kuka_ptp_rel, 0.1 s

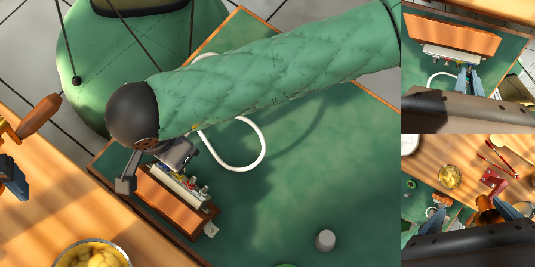R joints 100 33 -69 95 101 -116 66, 758 -121 1107, 0 0 -100, 0 -100 0, 110. L joints 103 38 -102 120 102 -91 34, 616 96 818, -11 14 -98, -71 -70 -2, 10. Torso joints 453. Camera 1021 156 1812, -40 -1 -92, 8 100 -5

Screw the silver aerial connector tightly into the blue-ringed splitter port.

L: PTP_REL {A1 1.52, A2 -1.91, A3 -1.98, A4 2.45, A5 -6.30, A6 -2.10, A7 -1.87}
L: GRIP(0.5)
